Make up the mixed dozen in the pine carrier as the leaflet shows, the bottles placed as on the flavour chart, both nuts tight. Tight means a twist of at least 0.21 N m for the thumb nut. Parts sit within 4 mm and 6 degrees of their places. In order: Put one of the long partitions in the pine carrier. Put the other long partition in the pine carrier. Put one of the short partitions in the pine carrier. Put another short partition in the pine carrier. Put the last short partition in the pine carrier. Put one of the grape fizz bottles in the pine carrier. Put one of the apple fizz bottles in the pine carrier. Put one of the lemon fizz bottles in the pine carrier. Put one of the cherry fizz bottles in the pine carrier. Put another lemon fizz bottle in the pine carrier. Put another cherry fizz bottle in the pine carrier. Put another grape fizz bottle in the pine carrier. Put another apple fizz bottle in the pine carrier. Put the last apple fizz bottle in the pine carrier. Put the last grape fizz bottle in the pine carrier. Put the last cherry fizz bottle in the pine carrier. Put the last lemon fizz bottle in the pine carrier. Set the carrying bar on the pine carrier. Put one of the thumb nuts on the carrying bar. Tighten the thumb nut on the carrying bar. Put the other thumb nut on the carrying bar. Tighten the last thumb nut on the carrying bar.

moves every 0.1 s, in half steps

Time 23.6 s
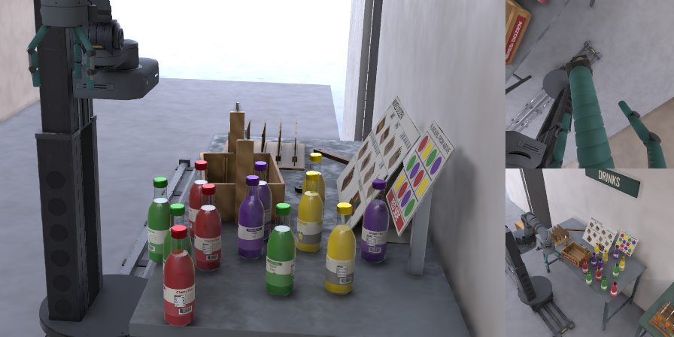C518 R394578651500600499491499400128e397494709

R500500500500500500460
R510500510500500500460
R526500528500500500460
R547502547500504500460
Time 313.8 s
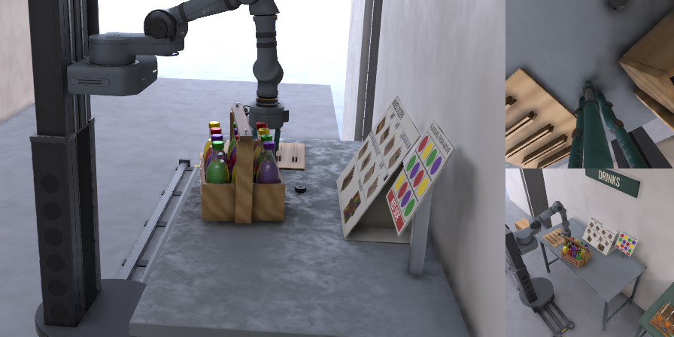C518 R513657741500600499505499400030e499526747

hold
R500496500
R500474500
R500448500
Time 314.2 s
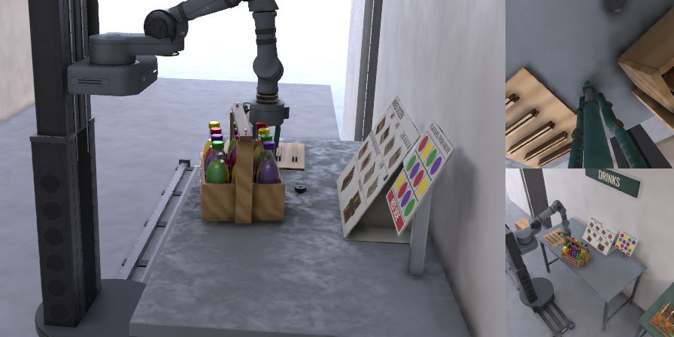C518 R513655741500600499505499400029e498524747

R499422501500500500500
R499404501
R499386501
R497374500
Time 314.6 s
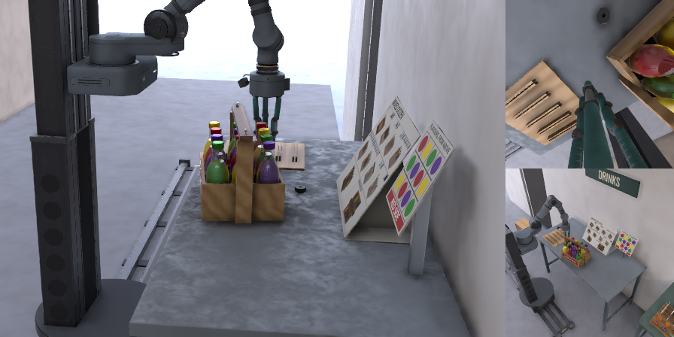C518 R513630741501600499505499400029e487507751

R491374495501496501500
R487380488501488501500
R481402479500470503500e431458509
R475426474500454503500e445470503
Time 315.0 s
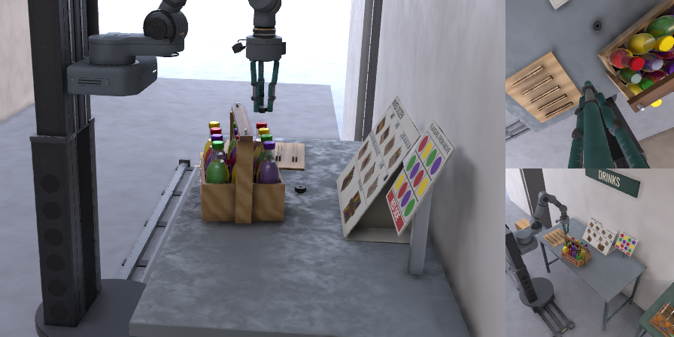C518 R509606738502600499521499402029e469493754

R475444477500448503500e456478494
R478456477500446503500
R478464477500446503500
R480466478501446501500
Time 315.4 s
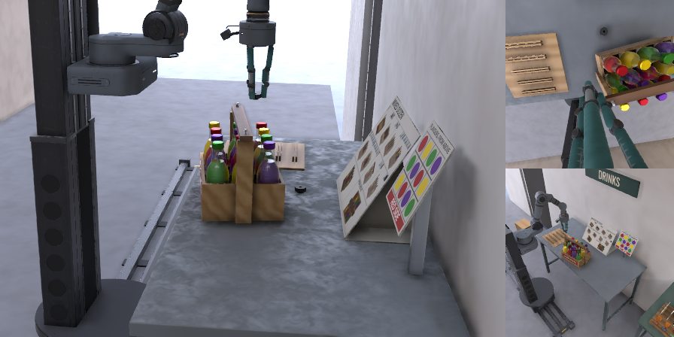C518 R505597733501600499554499416029e460489753

R481468482500446500500
R483470481500446500500
R481472479500446503500
R481474479500446503500
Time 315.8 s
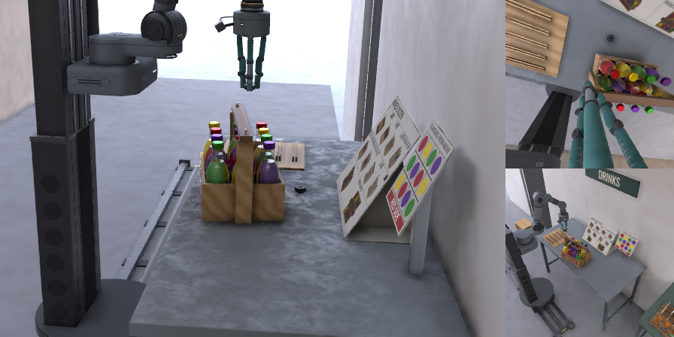C518 R500590728501600499586499450029e453487750

R481474479500446500500
R478474479500448500500
R477476478500450500500
R478480477500456500500
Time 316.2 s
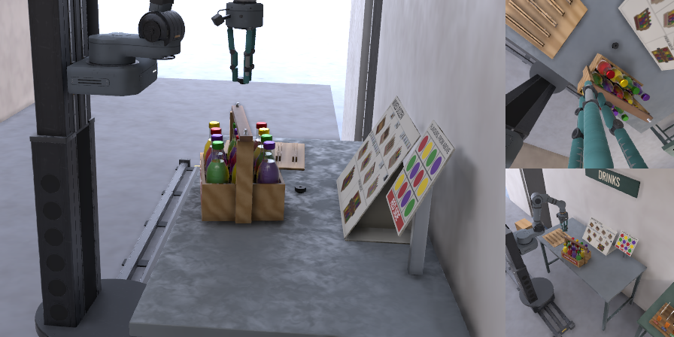C518 R496585724501600499598499483029e447486748

R478490477501466501500
R480498481500478503500
R488506486499488501500
R494510494
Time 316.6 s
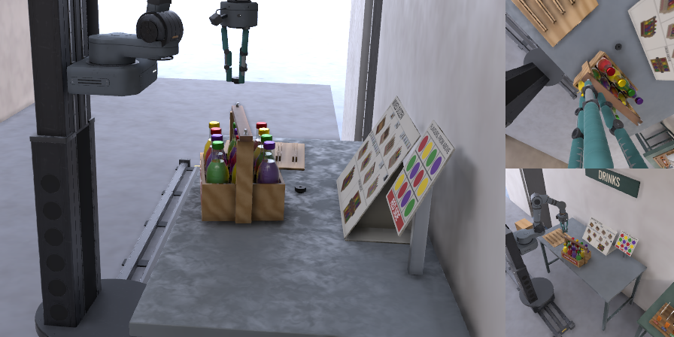C518 R492584720501600499600499502029e444486745

R499506499500500500500
R500502500
hold
hold
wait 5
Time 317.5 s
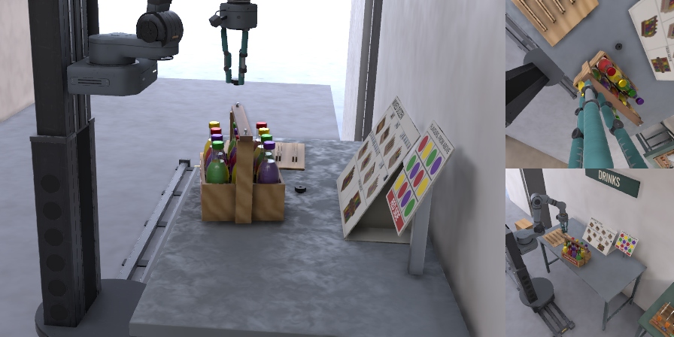C518 R491585720501600499600499501029e444486745

R501516501
R503532500
R503542500
R503542500
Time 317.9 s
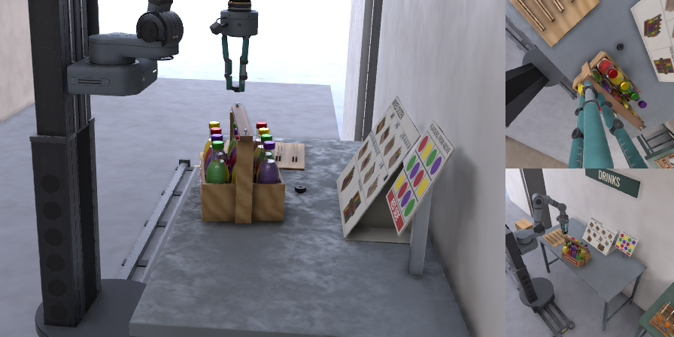C518 R492591720500600499600500501029e447486744

R501534501
R500520500
R500508500
hold
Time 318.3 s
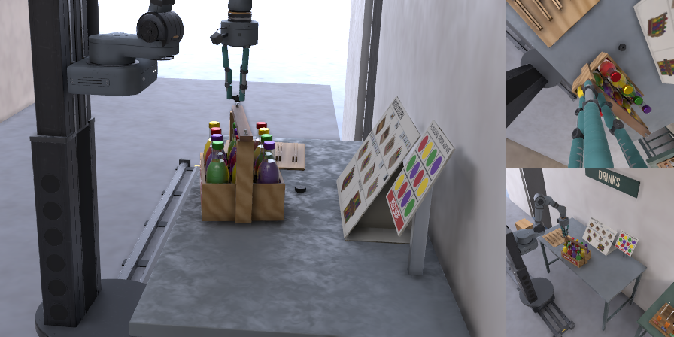C518 R492596720501600499600499501029e450487742

hold
hold
R500504500
R500510500
R500512500
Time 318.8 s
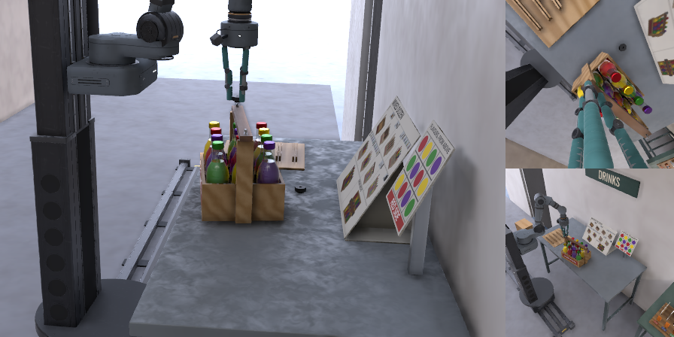C518 R492597720501600499600499501029e451487742

R500512500
R500510500
hold
hold
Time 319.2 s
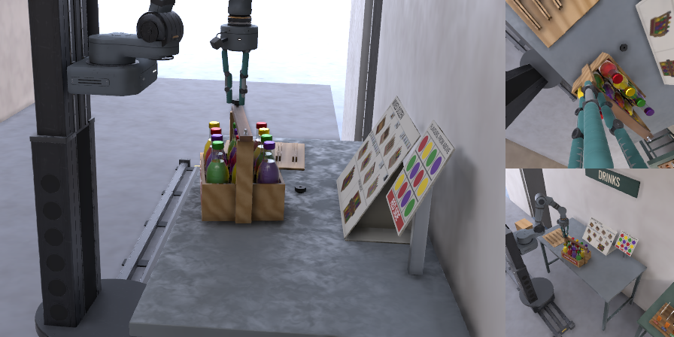C518 R492599720501600499600499501029e452487742

R501502499500526500500
R501502499500554500500
R501502499500574500500
R501502499499590499500
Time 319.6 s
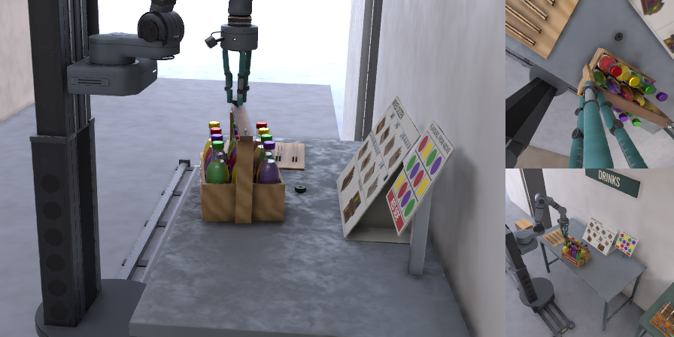C518 R492599720500600500594499467029e453487743

R500502500499598499500
R500502500500600500500
R500502500500602500500
R500502500500602500500
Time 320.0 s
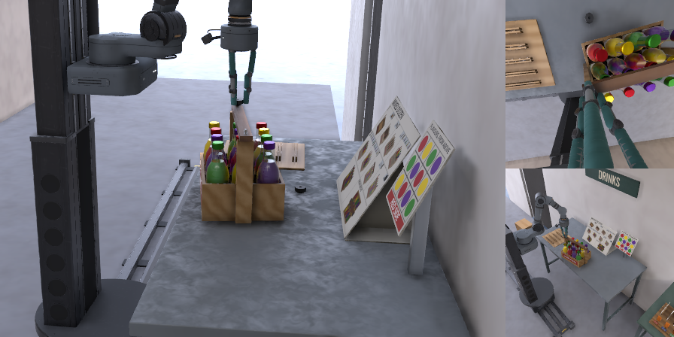C518 R492599720500600499546499411029e454488746

R500502500500600500500e509504517
R500502500500600500500
R500502500500600500500
R501502501499600499500
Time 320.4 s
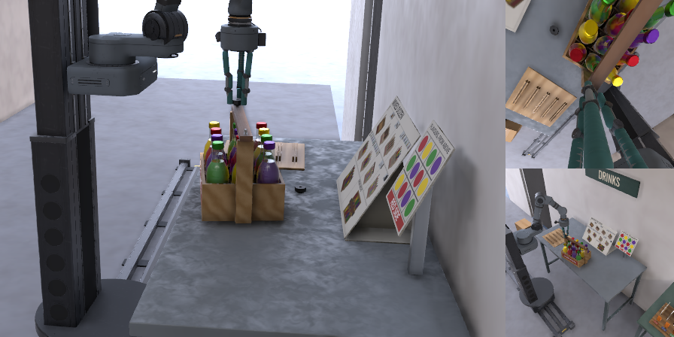C518 R492599720500600499472499404029e455488748

R501502501499602499500
R501502501501600499500
R501502501500600497500
R501502501499600499500
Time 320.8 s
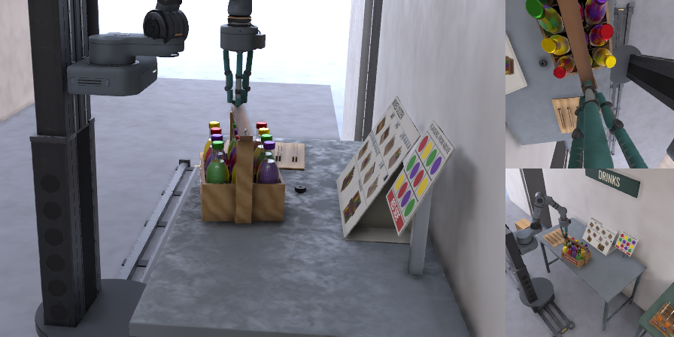C518 R492599720500600499413500451029e456489750

R501502501500602500500
R503502503500602500500
R503502503499600499500
R504502501499600499500
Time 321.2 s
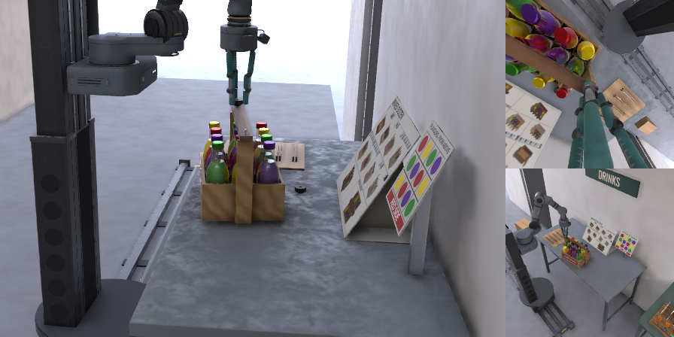C518 R492599720500600499403501525029e457490752

R504502501500600500500
R504502501500600500500
R504502501499602499500
R504502501499600499500
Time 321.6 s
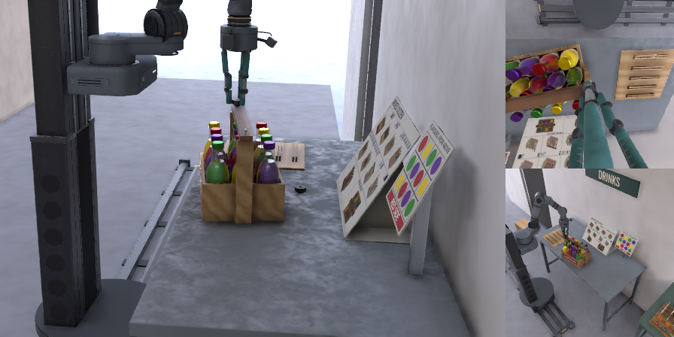C518 R492599720500600499448501586029e457491754

R504502501500598500500
R503502500500594500500
R503502500499582499500
R503502500499564499500
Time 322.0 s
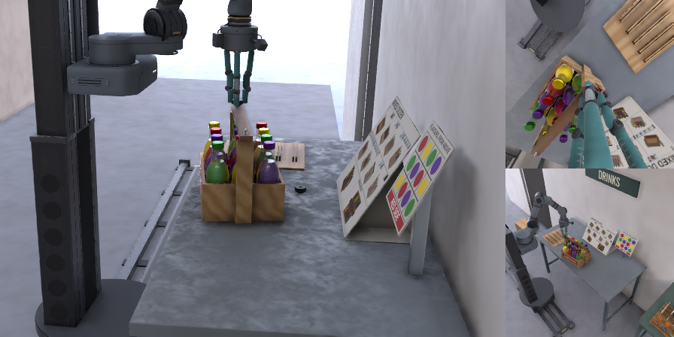C518 R492599720500600499508501600029e458491755

R504502498500536500500
hold
hold
R501500499500500500500
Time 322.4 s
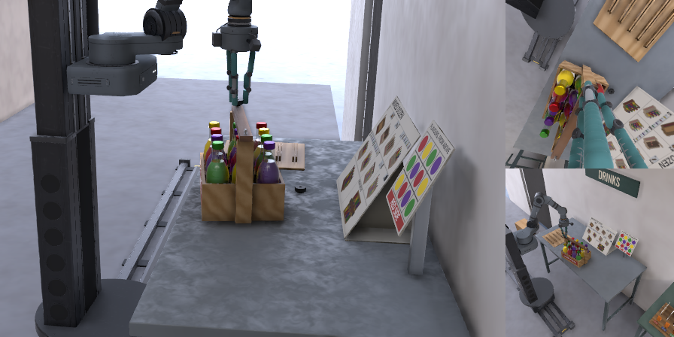C518 R492599720500600499531501595029e458492755

hold
hold
hold
R501500499500500500514
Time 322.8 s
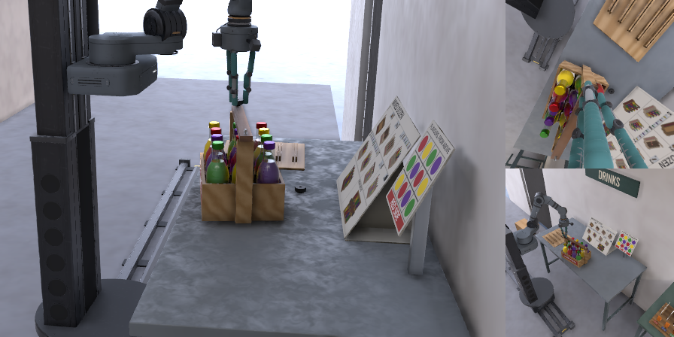C518 R492599720500600499531501595029e458492755

R501500499500500500509
hold
hold
R499500501500498500500
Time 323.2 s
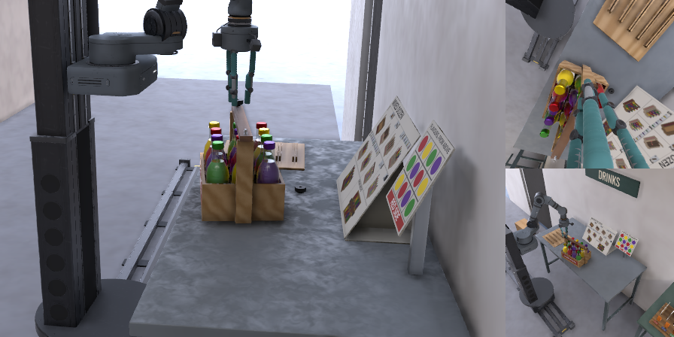C518 R492599720500600499531501595038e458492755

R501502501500478500500
R503502500500452500500
R501502499500428500500
R500500500500410500500
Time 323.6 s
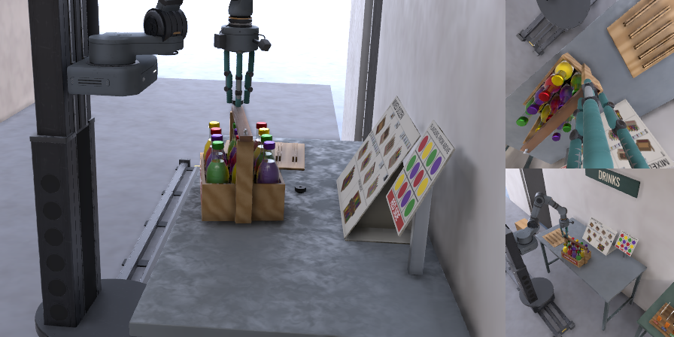C518 R492599720500600499489501599038e458491754

R499500501500402500500
R500500500500398500500
R500500500501398499500
R500500500501398499500
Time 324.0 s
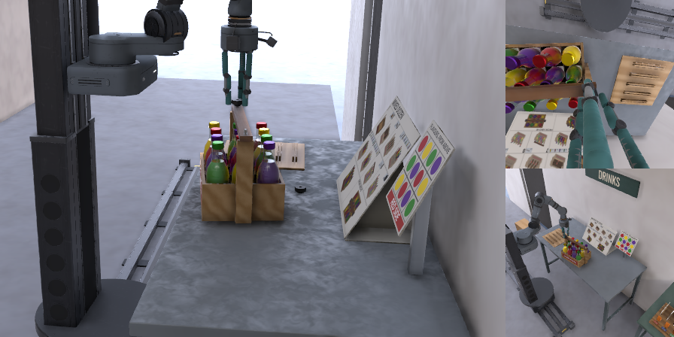C518 R492599720501600499422501563038e457490753

R500500500500396500500
R500500500500398500500
R500500500500398500500
R500500500500396500500
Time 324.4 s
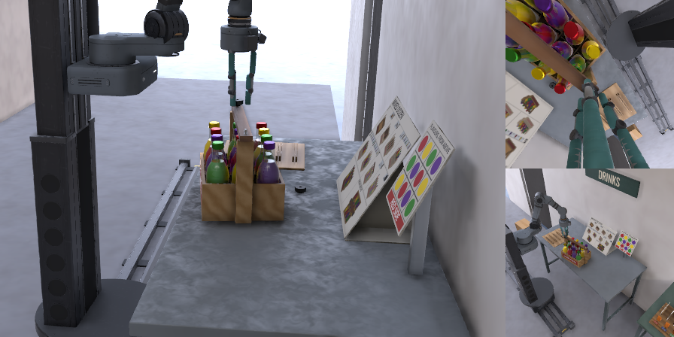C518 R492599720501600499401501489038e457489751

R500498500500396500500
R499500499500398500500
R499500499501398501500
R500500500501398501500
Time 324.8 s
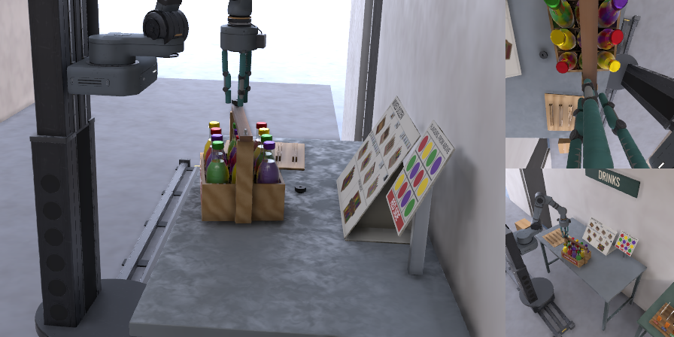C518 R492599720501600499438500421038e456489749

R500500500500396500500
R500500500500398500500
R500500500500398500500
R500500500500398500500
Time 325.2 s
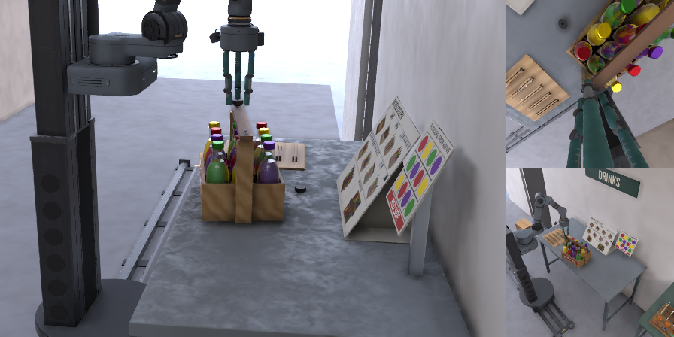C518 R492599720501600499512499401038e455488747

R500500500500398500500
R500500500501398501500
R500500500501398501500
R500500500500398500500
